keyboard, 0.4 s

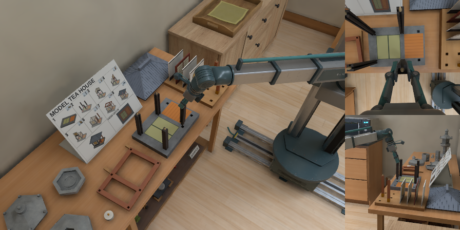R 46 977 852, -33 92 22, 56 0 83, 19. Base. Camera 1182, 0 78 63, 100 0 0

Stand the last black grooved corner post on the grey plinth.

> f19 x19
